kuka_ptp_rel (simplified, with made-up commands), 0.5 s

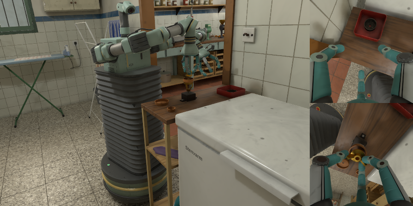R joints 102 5 -82 78 144 -126 137, 505 37 163, 0 0 -100, 95 -32 0, 26, tips 0 -43 146, 8 6 147, -8 6 147. L joints 103 59 -94 132 -146 103 -18, 493 279 122, 55 8 -83, 44 -87 21, 92, tips 0 54 146, 47 -27 146, -47 -27 146. Torso joints 266. Base. Camera 1209 -944 430, -67 66 -34, 72 69 -6

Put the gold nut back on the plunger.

R: PTP_REL {A1 -0.06, A2 0.45, A3 -0.05, A4 0.52, A5 -0.04, A6 0.10, A7 0.00}
R: GRIP(10.4)
L: PTP_REL {A1 0.00, A2 -0.38, A3 0.03, A4 -0.10, A5 -0.05, A6 0.15, A7 0.18}
L: GRIP(92.5)
